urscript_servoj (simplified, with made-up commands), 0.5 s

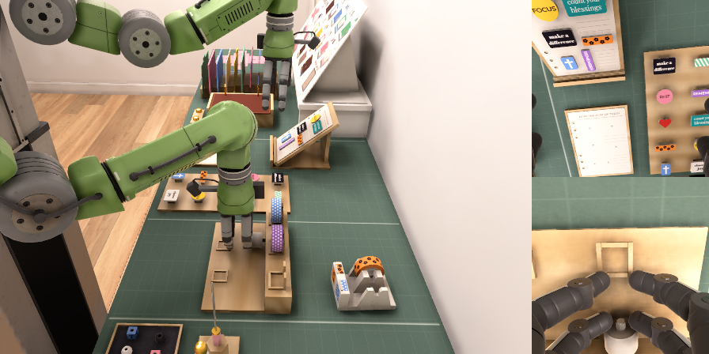R joints -42 -18 42 77 136 123 81, 356 41 829, 3 1 -100, -13 99 0, 14, tips 18 -15 147, 18 15 146, -18 14 146, -18 -15 146. L joints 27 -37 95 59 68 -157 131, 392 357 1015, 0 0 -100, 0 -100 0, 126, tips 18 74 147, 18 -74 147, -18 -74 147, -18 74 147. Torso joints 772. Base. Camera 480 -548 1386, -10 82 -56, 99 13 2
right: servoj([-0.7244, -0.3088, 0.7271, 1.3402, 2.3809, 2.1484, 1.4148])
right: rq_move(227)
right: set_thumb([0.018, -0.015, 0.147])
right: set_index([0.018, 0.015, 0.146])
right: set_middle([-0.018, 0.014, 0.146])
right: set_ring([-0.018, -0.015, 0.146])
left: servoj([0.4712, -0.6521, 1.6546, 1.0273, 1.1880, -2.7456, 2.2875])
left: rq_move(0)
left: set_thumb([0.018, 0.074, 0.147])
left: set_index([0.018, -0.074, 0.147])
left: set_middle([-0.018, -0.074, 0.147])
left: set_ring([-0.018, 0.074, 0.147])
set_torso([0.772])
set_base([0.000, 0.000, 0.0000])

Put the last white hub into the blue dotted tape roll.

right: servoj([-0.7236, -0.3007, 0.7248, 1.3329, 2.3816, 2.1468, 1.4146])
right: rq_move(244)
right: set_thumb([0.018, -0.010, 0.147])
right: set_index([0.018, 0.010, 0.146])
right: set_middle([-0.018, 0.010, 0.146])
right: set_ring([-0.018, -0.010, 0.146])
left: servoj([0.4707, -0.6495, 1.6535, 1.0251, 1.1875, -2.7453, 2.2878])
